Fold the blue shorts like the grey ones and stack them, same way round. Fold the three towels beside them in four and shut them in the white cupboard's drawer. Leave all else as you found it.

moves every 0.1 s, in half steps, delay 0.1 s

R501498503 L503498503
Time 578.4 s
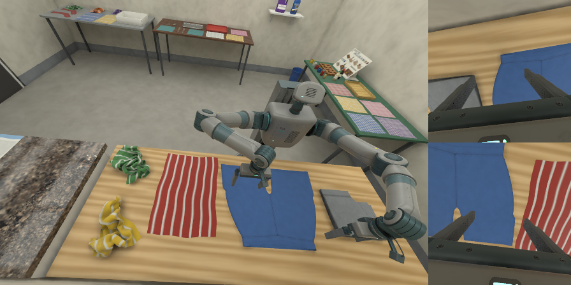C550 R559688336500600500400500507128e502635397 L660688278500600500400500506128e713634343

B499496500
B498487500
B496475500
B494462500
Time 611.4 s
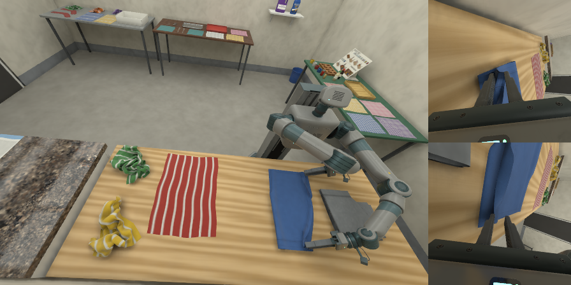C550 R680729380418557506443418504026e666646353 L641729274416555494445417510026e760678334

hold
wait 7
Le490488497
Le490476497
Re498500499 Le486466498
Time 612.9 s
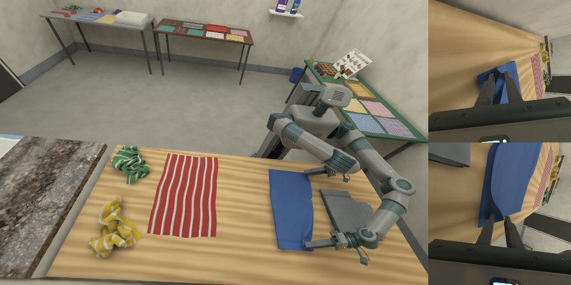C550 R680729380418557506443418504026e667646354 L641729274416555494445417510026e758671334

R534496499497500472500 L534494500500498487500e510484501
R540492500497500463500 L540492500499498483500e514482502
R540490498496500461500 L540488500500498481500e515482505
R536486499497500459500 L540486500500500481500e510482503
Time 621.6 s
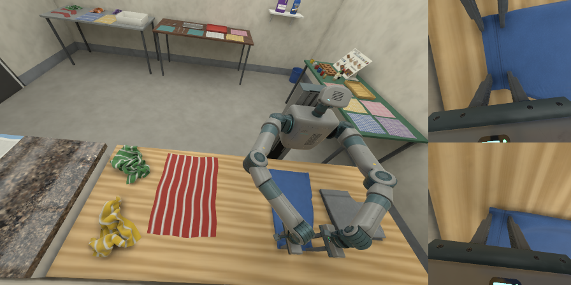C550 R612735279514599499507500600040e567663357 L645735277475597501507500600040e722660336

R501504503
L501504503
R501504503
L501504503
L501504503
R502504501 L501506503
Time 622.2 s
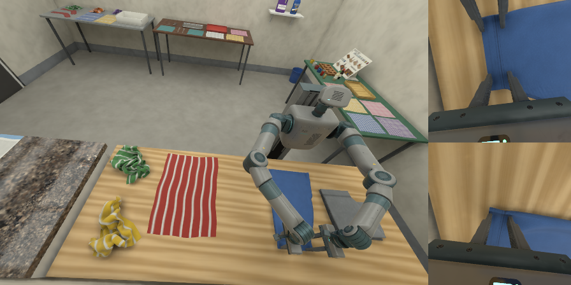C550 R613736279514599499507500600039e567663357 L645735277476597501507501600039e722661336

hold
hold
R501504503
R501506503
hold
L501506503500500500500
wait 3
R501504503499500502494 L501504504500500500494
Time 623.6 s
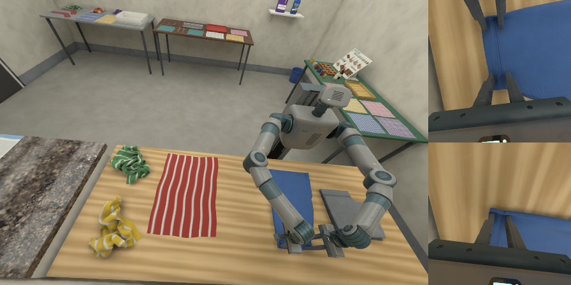C550 R613736279514599499507500600029e567663357 L645735277476597500507501600030e722661336

R502506507500500500500 L501506511
R500506506500500500495 L503506509503500499494
R501506509 L503506511
R499506508500500500494 L503506511501502498494
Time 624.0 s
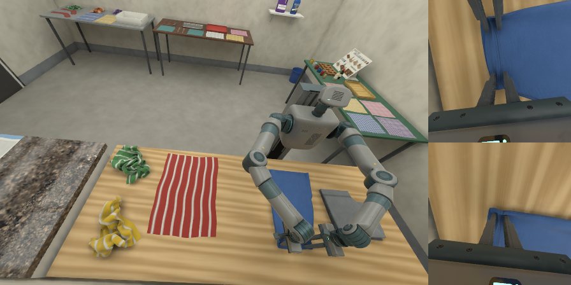C550 R613736280514599498507501600020e567663358 L645735278475597501506501600019e723660336

R501506509
R499506508500500500495 L503506509500500500494
R501506509 L503506509
R499506508502500501497 L505506510502500501497
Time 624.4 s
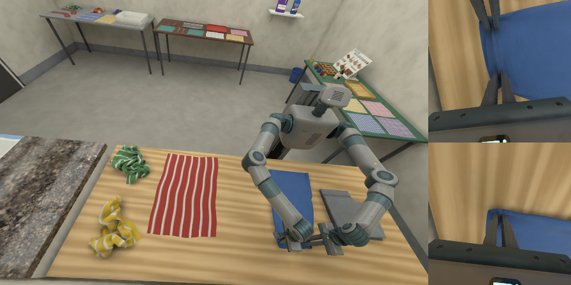C550 R613736281514599498507501600010e566663358 L645735279476597500507501600009e724660336

R501506509
R499506508 L506506508
L504506508
R500506506
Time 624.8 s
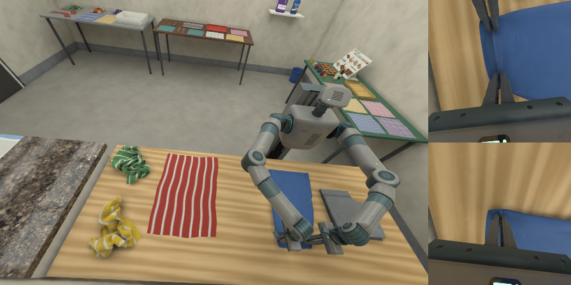C550 R613736281514599498507501600006e565663359 L645735279475597501507501600006e725659336

L504506506501500498490
hold
hold
R501508504
hold
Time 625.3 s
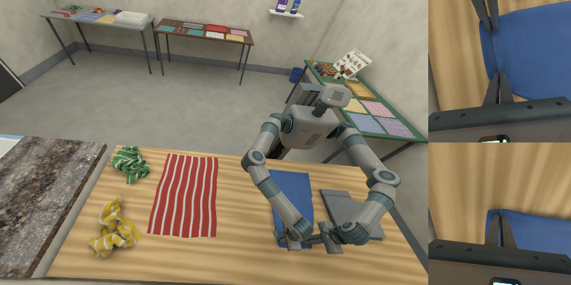C550 R613736282514599498507501600006e565663359 L645735280475597501507501600004e725659336

L503504503
R499506504
L503506503
hold
R501508504
hold
R501506504
hold
hold
hold
R501508504
hold
hold
R499506504
hold
hold
R501508504
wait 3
R499506504
hold
hold
R501508504
hold
hold
R499506504
hold
hold
R501508504
hold
hold
R499506504
hold
hold
R501508504
hold
hold
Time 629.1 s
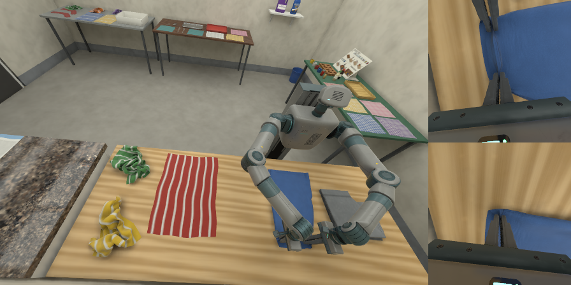C550 R613736282514599498507501600006e565663359 L645735280475597501507501600004e725659336

hold
R499506504
hold
hold
R501508504
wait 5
R499504504501500498500 L505502497501502498510
R499502504501500496500 L502496492501502498535
R501502504501500492500 L503488484501500496500
R501500504501500490500 L503478478501500496518
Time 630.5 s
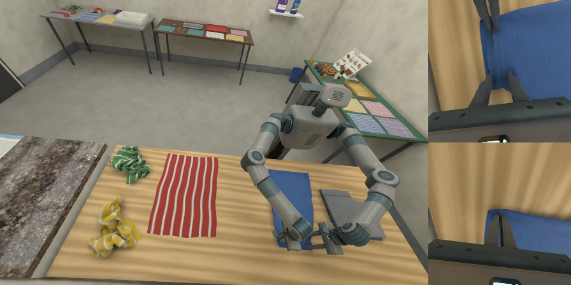C550 R613736282515599498507501600006e564663359 L645735279476597501507501600039e725660336

R501500504502500488500 L505472478502500494500
R501500504501500490500 L508470482499500496508
R501500503501500492500 L511474487499500496500
R501502503500500494500 L509478490
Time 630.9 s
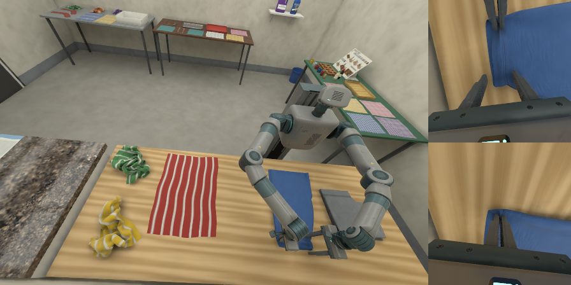C550 R613736282521598499507500600005e563664360 L646731275478598502507500600065e719660337

R501502503499500496495 L508486496499500497500
hold
hold
hold
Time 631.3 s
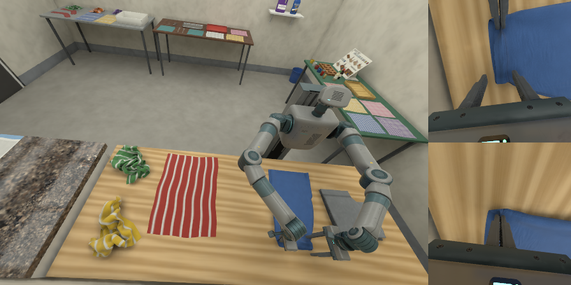C550 R613735282524597498507500600003e562665361 L646729274480598502507500600065e717660337

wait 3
L503498503
R505502504 L505498504 B500499500
R509502505 L510498503 B501497500
R513502504 L515498505 B501495500
R517502506 L520498504 B501493500
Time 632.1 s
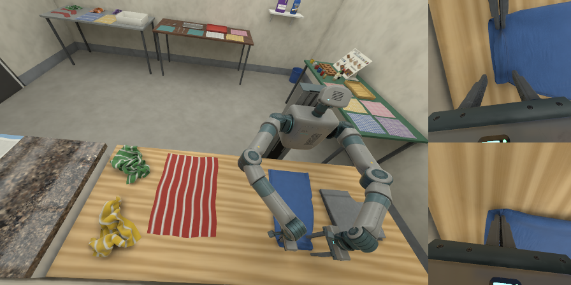C550 R613735282524597498507500600003e561665361 L647729274480598501507500600065e717659337

R523502506 L525498506 B502491500
R529502507 L529496507 B502489500
R534504507 L534500507 B503487500
R537502508 L537500508 B503486500
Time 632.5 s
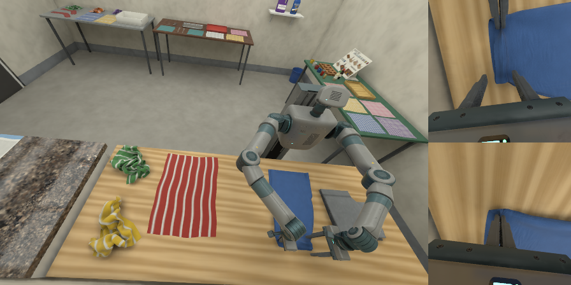C550 R612735282524597498507500600003e558665360 L646729274480598501507500600065e718658336

R539502509 L541498509e538490493 B503485500
R542502507 L544500508 B503485500
R544502508 L546498509 B503485500
R546502509 L546498509 B503484500
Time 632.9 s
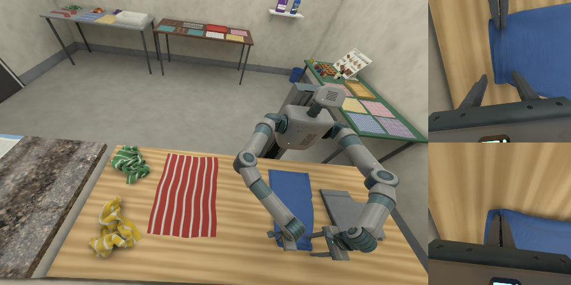C550 R612735282524597498507500600003e554665357 L646729274480598501507500600065e719656334

R546502509 L546498509 B503484500
R544502508 L543496510 B503485500
R544502508 L544498508 B503486500
R541502509 L542498507 B503486500
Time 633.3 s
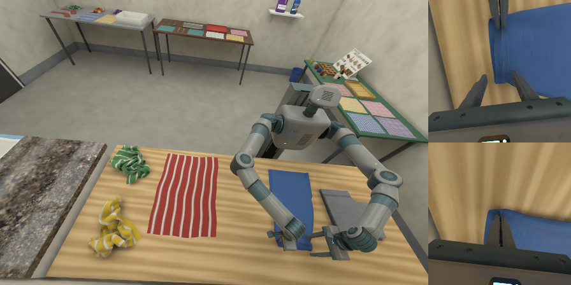C550 R612735282524597498507500600003e550665355 L646729274480598501507500600065e721654333

R539502509 L538498506 B503487500
R534502507 L532498506 B502489500
R530502505 L528498505e518496502 B502491500
R525502506 L525498506 B501493500
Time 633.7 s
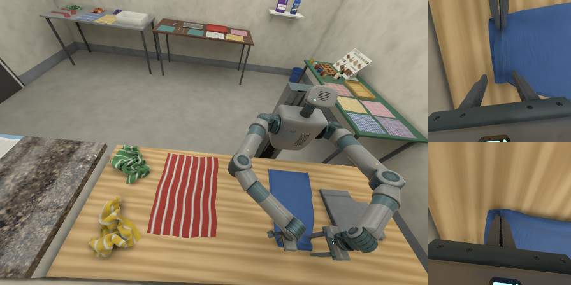C550 R612736282524597498507500600003e547664353 L646729274480598501507500600065e722654332

R520502504 L520498504 B501495500
R515502505 L513498504
L507498504
hold
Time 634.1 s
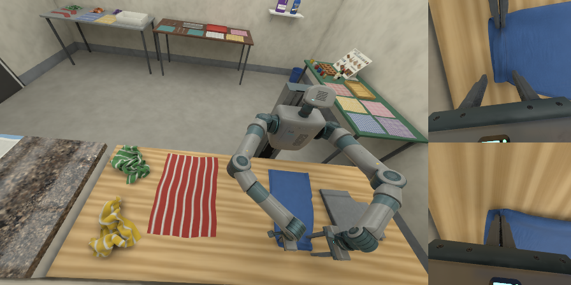C550 R613735282524597498507500600003e546664352 L647729274480598501507500600065e722652332

hold
hold
hold
R501498503 L503500503501500496497
L504502506502500492500
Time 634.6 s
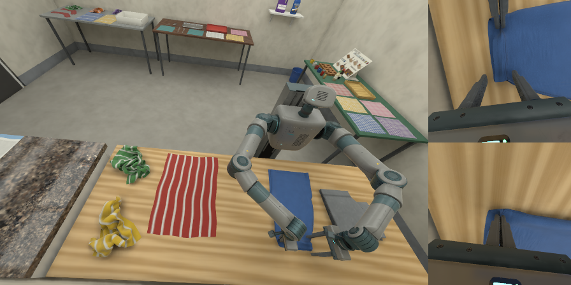C550 R613735282523597498507500600003e546664351 L647729274480598501507500600065e722652332

L504508508504500487500
L506514508506500483500
L504518508506500481500
L504520506507500479500
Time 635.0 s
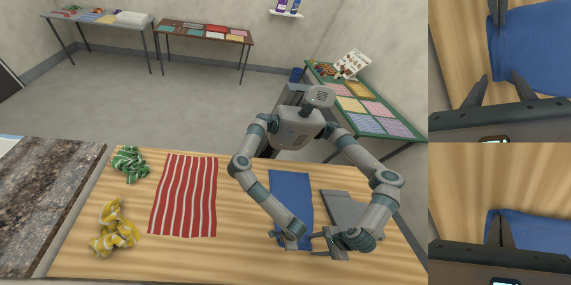C550 R613735282524597499507500600003e546664351 L648730275485599503507498600062e719653332

L504522506505500485497
L503522505
L503520503499500496500
L503516503
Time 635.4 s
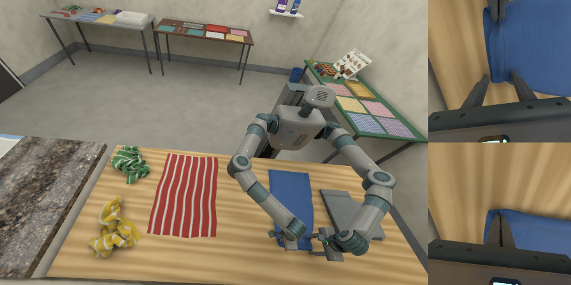C550 R613735282524597498507500600003e546664351 L648734275494600507507494600059e712655332

hold
hold
L501500503500500500500
hold
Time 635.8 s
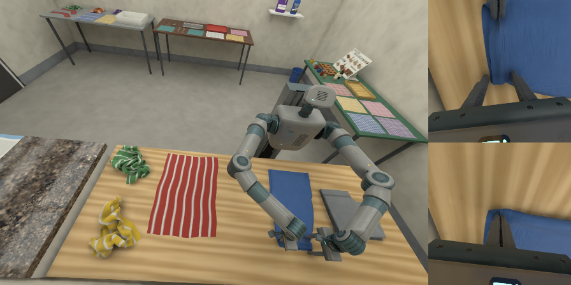C550 R613735282524597498507500600003e546664352 L648736275495600506507494600059e711656331

hold
hold
hold
L502498501
L500498500
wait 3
